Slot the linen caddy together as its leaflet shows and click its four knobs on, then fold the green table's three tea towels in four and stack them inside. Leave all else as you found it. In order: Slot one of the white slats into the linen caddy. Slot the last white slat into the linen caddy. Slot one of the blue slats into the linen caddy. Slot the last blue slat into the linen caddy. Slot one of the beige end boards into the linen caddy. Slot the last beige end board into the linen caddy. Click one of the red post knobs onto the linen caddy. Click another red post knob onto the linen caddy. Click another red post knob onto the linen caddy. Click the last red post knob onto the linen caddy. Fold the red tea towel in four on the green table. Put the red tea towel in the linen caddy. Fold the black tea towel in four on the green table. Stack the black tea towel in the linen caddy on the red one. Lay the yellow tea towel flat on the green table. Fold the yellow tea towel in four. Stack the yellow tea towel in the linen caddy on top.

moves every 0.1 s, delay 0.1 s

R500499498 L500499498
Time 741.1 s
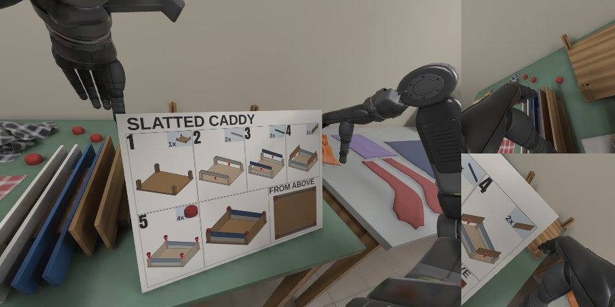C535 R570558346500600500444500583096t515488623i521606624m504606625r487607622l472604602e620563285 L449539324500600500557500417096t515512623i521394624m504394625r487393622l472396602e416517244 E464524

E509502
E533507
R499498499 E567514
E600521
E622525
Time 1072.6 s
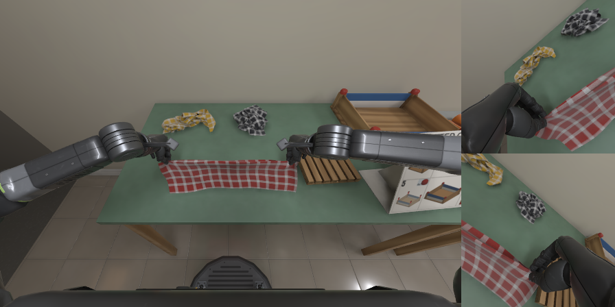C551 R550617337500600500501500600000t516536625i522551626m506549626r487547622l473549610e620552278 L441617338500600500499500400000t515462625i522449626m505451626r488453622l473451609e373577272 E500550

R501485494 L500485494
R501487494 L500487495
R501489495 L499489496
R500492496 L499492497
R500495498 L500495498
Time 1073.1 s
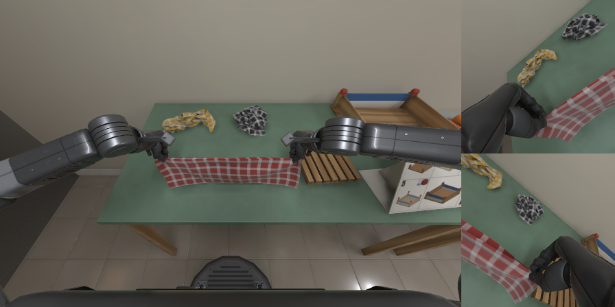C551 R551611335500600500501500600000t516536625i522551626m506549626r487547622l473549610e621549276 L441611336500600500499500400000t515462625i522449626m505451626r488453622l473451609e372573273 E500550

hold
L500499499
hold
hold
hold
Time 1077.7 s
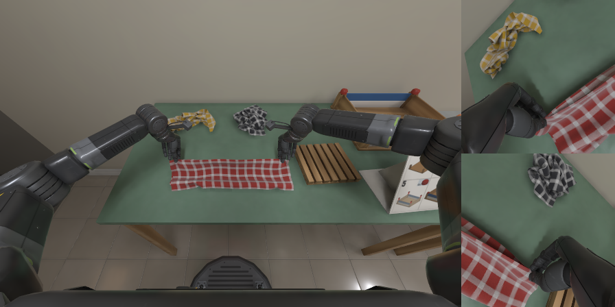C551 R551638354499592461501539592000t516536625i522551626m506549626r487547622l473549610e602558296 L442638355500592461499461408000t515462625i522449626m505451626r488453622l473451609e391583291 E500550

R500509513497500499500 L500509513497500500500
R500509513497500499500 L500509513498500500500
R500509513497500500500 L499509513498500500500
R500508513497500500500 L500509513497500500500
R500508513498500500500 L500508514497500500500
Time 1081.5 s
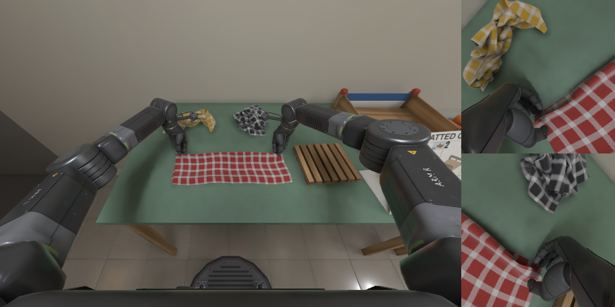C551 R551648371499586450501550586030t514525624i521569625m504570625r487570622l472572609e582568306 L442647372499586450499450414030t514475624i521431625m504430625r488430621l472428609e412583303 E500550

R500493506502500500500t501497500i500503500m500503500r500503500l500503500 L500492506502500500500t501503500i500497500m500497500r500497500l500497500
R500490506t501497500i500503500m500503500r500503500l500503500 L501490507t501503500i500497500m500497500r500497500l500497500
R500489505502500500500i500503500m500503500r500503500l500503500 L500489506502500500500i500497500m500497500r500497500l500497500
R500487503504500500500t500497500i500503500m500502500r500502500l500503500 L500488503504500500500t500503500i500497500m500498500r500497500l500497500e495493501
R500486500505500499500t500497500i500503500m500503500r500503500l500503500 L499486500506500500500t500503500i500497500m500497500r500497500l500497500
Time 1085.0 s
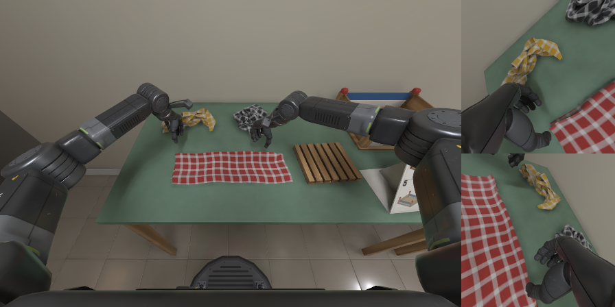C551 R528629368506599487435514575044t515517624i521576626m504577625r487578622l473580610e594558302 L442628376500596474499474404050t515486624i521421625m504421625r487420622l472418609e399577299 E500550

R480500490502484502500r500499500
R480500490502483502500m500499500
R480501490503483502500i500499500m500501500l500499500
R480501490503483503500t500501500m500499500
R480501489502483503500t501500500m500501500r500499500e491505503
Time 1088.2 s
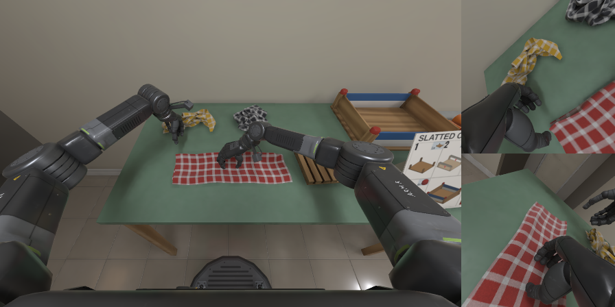C551 R497652355498600500400498501043t515518624i521575626m504576625r487576622l473578610e574582305 L442629377500596474499474404050t515486624i521421625m504421625r487420622l472418609e400577299 E500550

Ri500494500m500496500r500495500l500497500
R501502498i500494500m500496500r500495500l500497500
Rt500505500i500494500m500496500r500495500l500497500
Ri500494499m500496500r500495500l500496500
Rt500505500i500493499m500496500r500495500l500496500
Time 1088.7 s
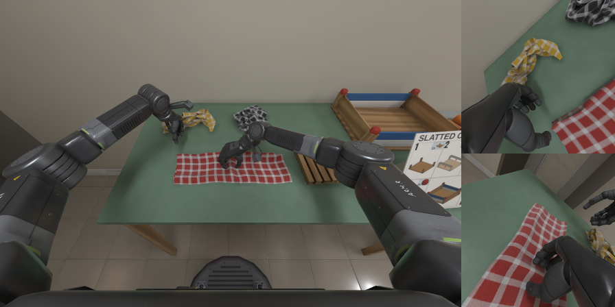C551 R498652355498600500400498501033t515520624i521567626m504569625r487568622l472574610e575582305 L442629377500596474499474404050t515486624i521421625m504421625r487420622l472418609e399577299 E500550

R501503498t500505500i500494500m500496500r500495500l500496500
Rt500506500m500496500r500495500l500495500
Rt500506500i500496500m500496500r500494500l500495500
Rt500507500i500494500m500496501r500494500l500494500
R501502499t500507500i500494500m500496501r500494500l500494500
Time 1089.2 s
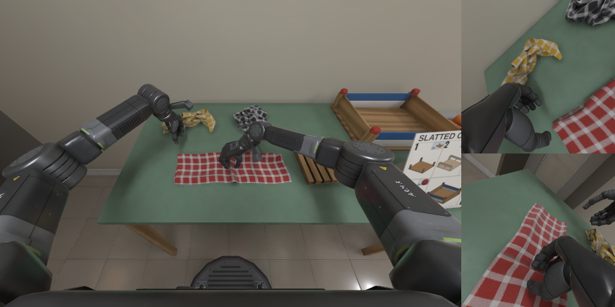C551 R498652355498600500400498501022t515524625i521559626m504563625r487559622l472566610e575582305 L442629377500596474499474404050t515486624i521421625m504421625r487420621l472418609e399577299 E500550

Rt500508500i500494500m500495500r500494500l500494500
Rt500508499i500493499m500494499r500494500l500494500
R501503498t500508500i500493499m500494500r500494500l500494500
Rt500508500i500494499m500495500r500494500l500494500
Rt500503500m500495500l501494499
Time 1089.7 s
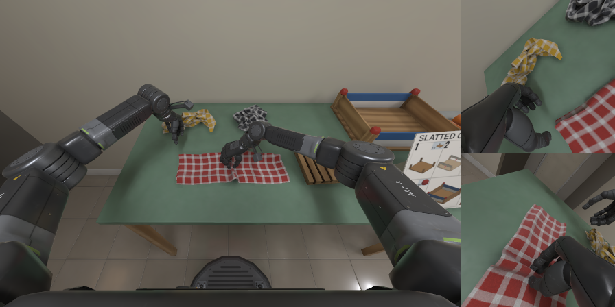C551 R498652355498600500400498501008t515530625i521551626m504556625r487551622l472557610e575582305 L442629377500596474499474404050t515486624i521421625m504421625r487420621l472418609e399577299 E500550

Rm500494499l501494499
Rm500494499
R501503498t501502499m500494500l500497500
Rt502520494i499495498m500497498
Rt504533487i498488494m500494495
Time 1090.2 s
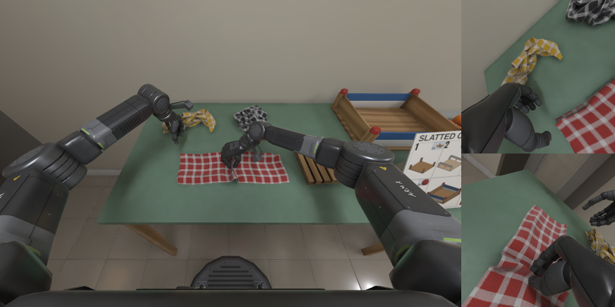C551 R497652355498600500400498501004t514530625i521548625m504550626r487547622l472549609e575582305 L442629377500596474499474404050t515486624i521421625m504421625r487420622l472418609e400577299 E500550

Rt505542480i498482491m501492494
hold
hold
Rt505538481i498480490
Rm499491495
Rt505538481
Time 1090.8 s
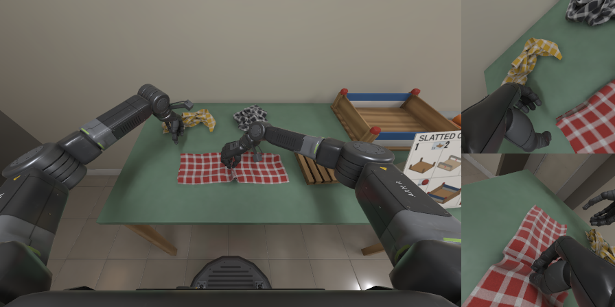C551 R497652355498600500400498501000t515535625i520549625m505550625r487547622l472549609e575583305 L442629377500596474499474404050t515486624i521421625m504421625r487420621l472418609e399577299 E500550

R502503499
Rt506539481i498479490m502490496
hold
hold
R502503499t506540480
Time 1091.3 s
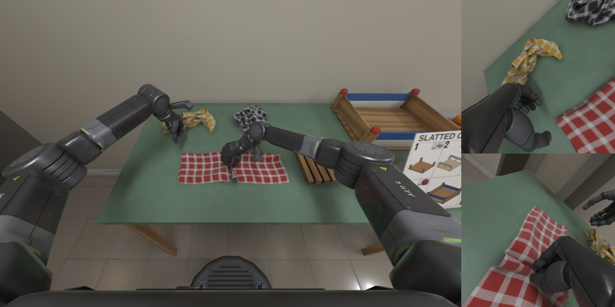C551 R497652355497600500400497501000t514535625i521549625m502549625r487547622l472549609e575583305 L442629377500596474499474404050t515486624i521421625m504421625r487420622l472418609e400577299 E500550

hold
R501499499
R501498499
R502498499
R502493499
R502487499
R501483499
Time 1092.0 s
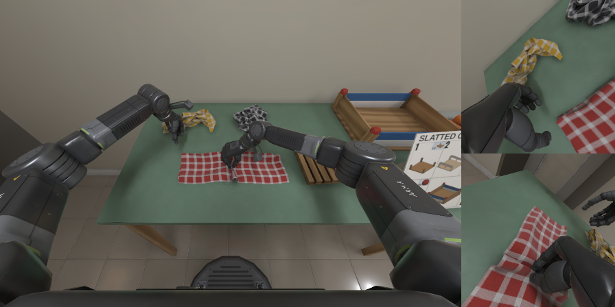C551 R498651355498600500400498501000t514535625i521549625m502549625r487547622l472549609e576582304 L442629377500596474499474404050t515486624i521421625m504421625r487420621l472418609e399577299 E500550

R501481499
R500480499m503490494
R501480499
R501480499499500501500
R501480499
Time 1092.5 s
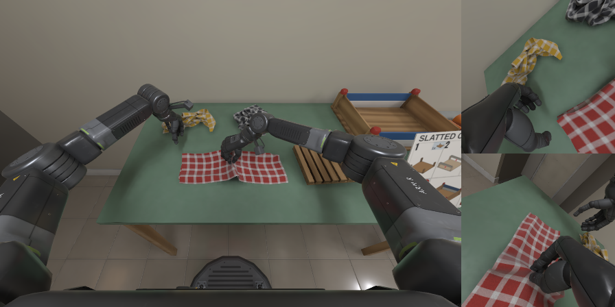C551 R498642355498600500400498501000t515536625i521549625m507550626r487547622l472549609e578577305 L442629376500596474499474404050t515486624i521421625m504421625r487420621l472418609e399577299 E500550

R500481499e502488503
R501480499
R501480499
R501480499
R501481499
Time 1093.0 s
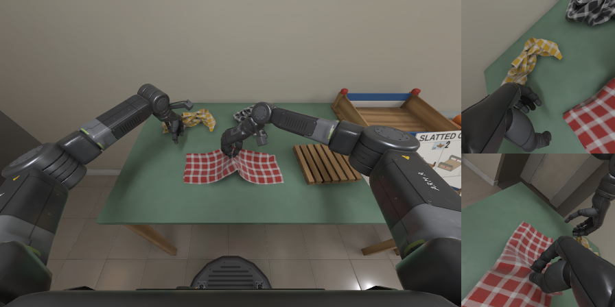C551 R498633355497600500400497501000t515536625i521549625m508550625r487547622l472549609e580572306 L442629376500596474499474404050t515486624i521421625m504421625r487420622l472418609e399577299 E500550

R501484499
R500487499
R500489499
hold
R501497499
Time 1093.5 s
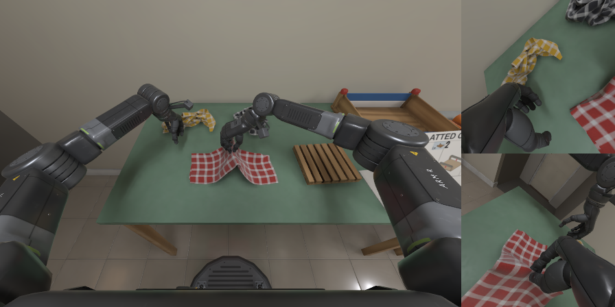C551 R498624355497600499400497501000t515536625i521549625m508550625r487547622l472549609e581568307 L442629377500596474499474404050t515486624i521421625m504421625r487420622l472418609e399577299 E500550

hold
hold
R501495499
R500490499
R500484499
R501480499
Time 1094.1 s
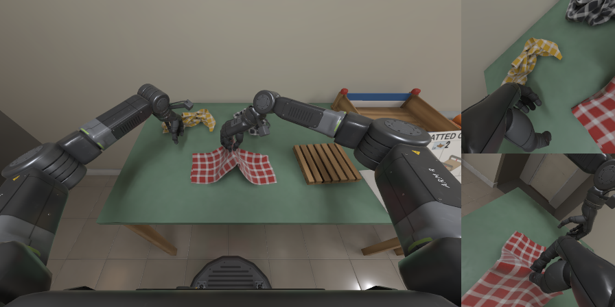C551 R498622355497600499400497501000t515536625i521549625m508550625r487547622l472549609e581567307 L442629376500596474499474404050t515486624i521421625m504421625r487420622l472418609e399577298 E500550

R501477498i497479489
R501475498e501484502
R501474499e499483503
R501475500
R500475499
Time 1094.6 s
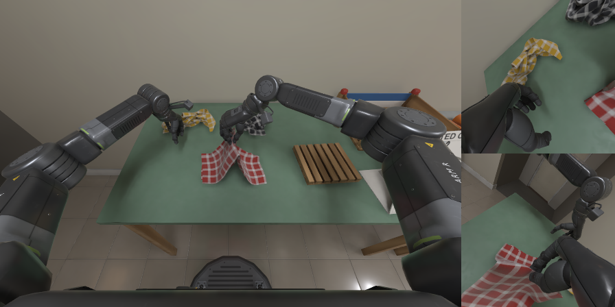C551 R498612355497600500400497501000t515536625i522550625m508551626r487547622l472549609e583561307 L442629376500596474499474404050t515486624i521421625m504421625r487420622l472418609e399577299 E500550

R501474499
R501474499
R501473499
R500474498
R500473499
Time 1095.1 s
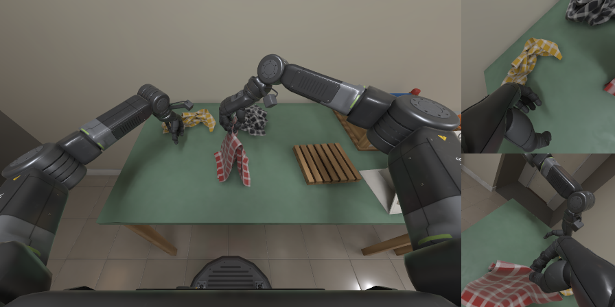C551 R498598355497600500400497501000t515536625i522550625m508551626r487547622l472549609e583555308 L442629376500596474499474404050t515486624i521421625m504421625r487420621l472418609e399577298 E500550

R501475499
R501475499e497485501 Le501499501
R501474499
R501473499
R501474499
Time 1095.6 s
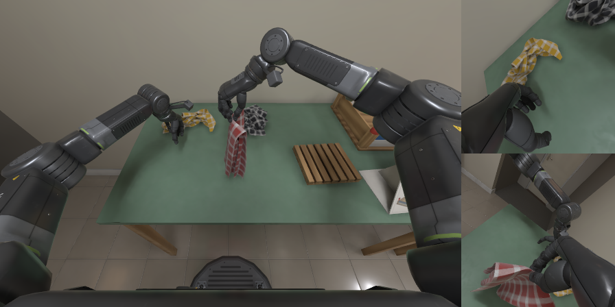C551 R498585355497600500400497501000t515536625i522550625m508551626r487547622l472549609e582548308 L442629377500596474499474404050t515486624i521421625m504421625r487420622l472418609e399577299 E500550

R500474499
R500474499
R501475498
R501474498
R501475499e492485501
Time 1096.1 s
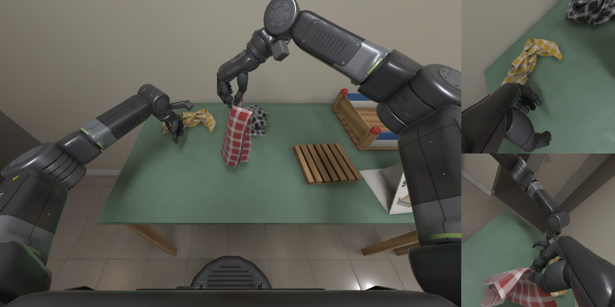C551 R498571355497600500400497501000t515536625i522550625m508551626r487547622l472549609e580542308 L442629376500596474499474404050t515486624i521421625m504421625r487420622l472418609e399577299 E500550

R501476499e493485500
R501479499
R500483498
R501488499
R501493499
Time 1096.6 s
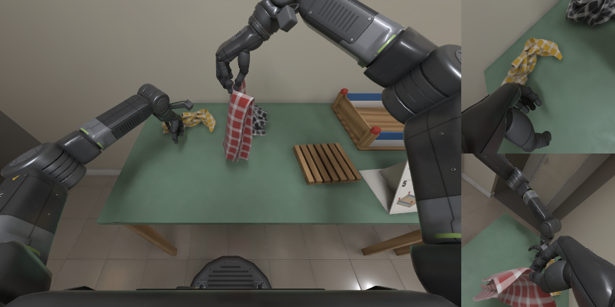C551 R498560355497600499400497501000t515536625i522550625m508551626r487547622l472549609e578536308 L442629377500596474499474404050t515486624i521421625m504421625r487420622l472418609e399577299 E500550

hold
hold
hold
hold
hold
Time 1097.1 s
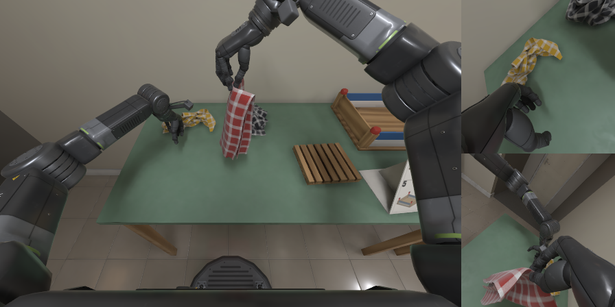C551 R498559355497600499400497501000t515536625i522550625m508551626r487547622l472549609e577535308 L442629376500596474499474404050t515486624i521421625m504421625r487420622l472418609e399577299 E500550

R502499498
hold
hold
hold
hold
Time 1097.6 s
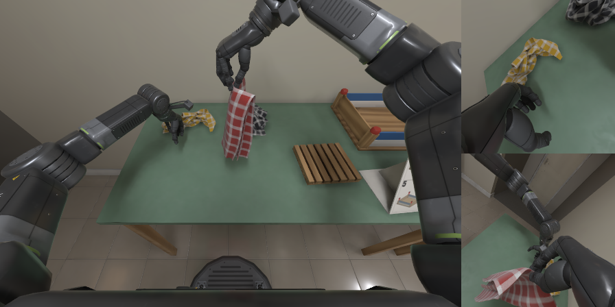C551 R498559355497600499400497501000t515536625i522550625m508551626r487547622l472549609e577535307 L442629376500596474499474404050t515486624i521421625m504421625r487420621l472418609e399577299 E500550

hold
hold
hold
hold
B500499500
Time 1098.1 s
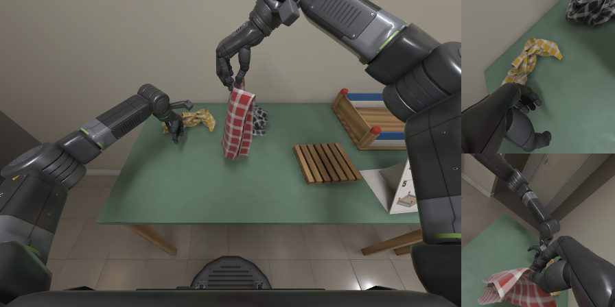C551 R498559355497600499400497501000t515536625i522550625m508551626r487547622l472549609e577535307 L442629376500596474499474404050t515486624i521421625m504421625r487420622l472418609e399577299 E500550

B501495501
B502489502
B503483504
R505499499500500500500 B505476505
R504499499 B506470506
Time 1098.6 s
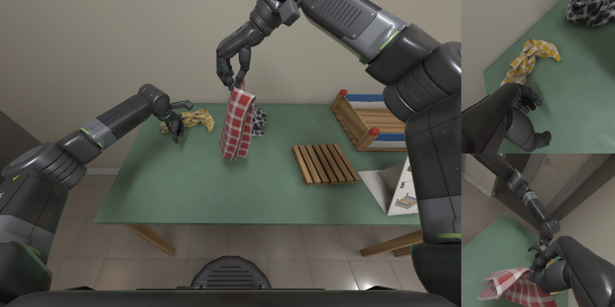C551 R499559355497600499400497501000t515536625i522550625m508551626r487547622l472549609e579535308 L443629377500596474499474404050t515486624i521421625m504421625r487420621l472418609e401577299 E500550

B507465507
B508460508
B509455510
B510450511
B511446511
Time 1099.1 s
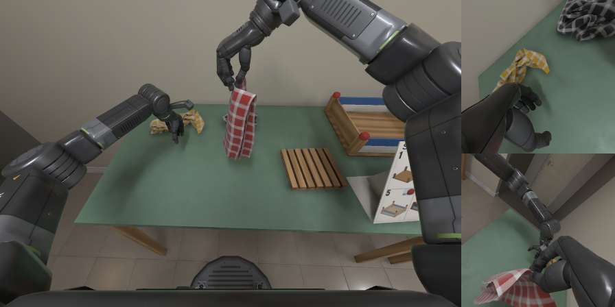C551 R499559355497600499400497501000t515536625i522550625m508551626r487547622l472549609e578535308 L442629377500596474499474404050t515486624i521421625m504421625r487420622l472418609e400577299 E500550

B512443511
B513438513
B513436514
B514435513
B514432514
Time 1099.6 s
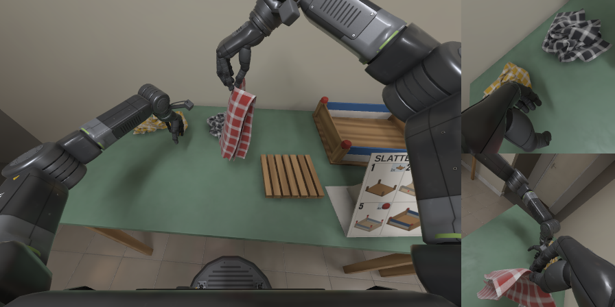C551 R499559355497600499400497501000t515536625i522550625m508551626r487547622l472549609e577535307 L442629377500596474499474404050t515486624i521421625m504421625r487420621l472418609e399577299 E500550

B514431514
B514431515
B515432514
B514432514
B514432514
